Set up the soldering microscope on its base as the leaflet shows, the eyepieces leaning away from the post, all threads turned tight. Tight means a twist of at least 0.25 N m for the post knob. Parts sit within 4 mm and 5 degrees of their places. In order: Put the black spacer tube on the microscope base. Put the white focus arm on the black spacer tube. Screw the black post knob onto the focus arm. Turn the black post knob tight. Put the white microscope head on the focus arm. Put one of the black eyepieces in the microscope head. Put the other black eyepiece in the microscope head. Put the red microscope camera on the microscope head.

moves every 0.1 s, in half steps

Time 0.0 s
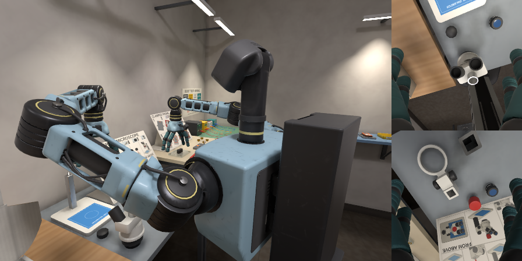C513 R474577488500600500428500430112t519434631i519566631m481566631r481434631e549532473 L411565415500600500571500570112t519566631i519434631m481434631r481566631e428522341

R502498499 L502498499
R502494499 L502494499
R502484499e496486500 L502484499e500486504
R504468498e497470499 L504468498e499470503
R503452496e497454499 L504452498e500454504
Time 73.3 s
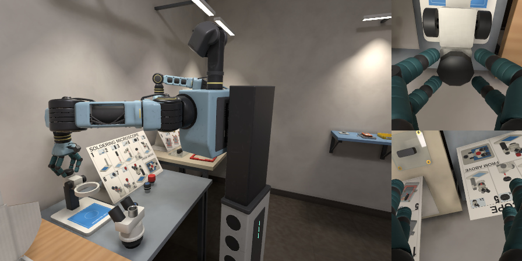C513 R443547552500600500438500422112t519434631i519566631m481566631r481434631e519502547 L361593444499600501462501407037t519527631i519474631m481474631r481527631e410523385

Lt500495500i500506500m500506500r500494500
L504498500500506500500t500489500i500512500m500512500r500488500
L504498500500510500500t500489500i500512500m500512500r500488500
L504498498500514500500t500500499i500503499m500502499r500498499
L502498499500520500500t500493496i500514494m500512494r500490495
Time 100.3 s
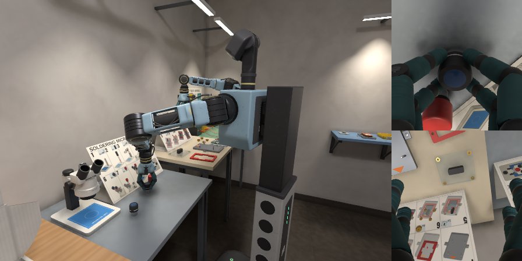C513 R480547574500600500438500422112t519434631i519566631m481566631r481434631e556503569 L435631486500600500403500476016t519514632i519482632m481482632r481515632e448539420

Lt500487494i500522490m500522490r500479490
Li500520491m500520491
Lr500481491
Lt499489495
hold
L501494497
L499476494501500502500
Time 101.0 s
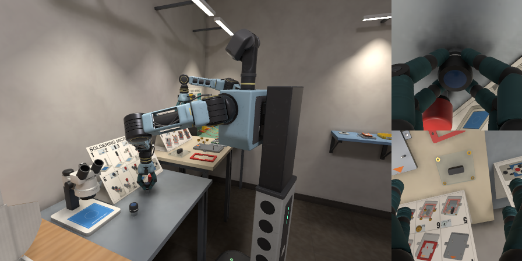C513 R480547574500600500438500422112t519434631i519566631m481566631r481434631e556503569 L435631486500600500403500476012t519512630i519484630m481485631r481512630e448539420

L495452485502500504500
L487424464505502511500
L475402445509504518500
L470390432510506524500
L466386428510506524500
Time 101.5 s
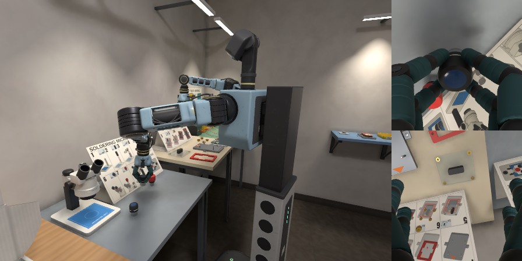C513 R480547574500600500438500422112t519434631i519566631m481566631r481434631e556503569 L431616478490599505403492478012t519512630i519484630m481485631r481512630e448531405

L465386426508506525500e529458398
L463386427508506525500e538462398
L466388428508506525500
L466388428508506525500
L464388424509506527500
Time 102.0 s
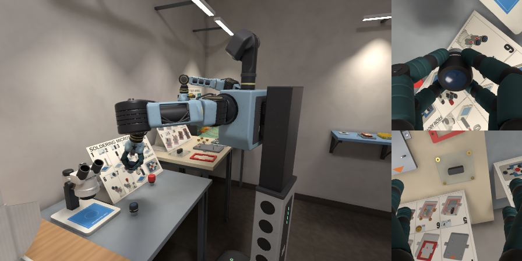C513 R479547574500600500438500422112t519434631i519566631m481566631r481434631e555503569 L422591462472595513405475481012t519512630i519484630m481485631r481512630e457523382

L462390420510506529500
L459400413508506530500
L455412406508506530500
L451438402506506526500
L452464403507504523500e579522447
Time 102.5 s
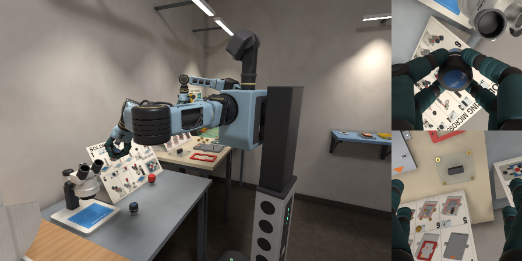C513 R479547574500600500438500422112t519434631i519566631m481566631r481434631e555503569 L413570443454586521411457483011t519512630i519484630m481485631r481512630e474525364

L459488422505502518500
L470500445502502513500
L484504472
L495502489500500504500
hold
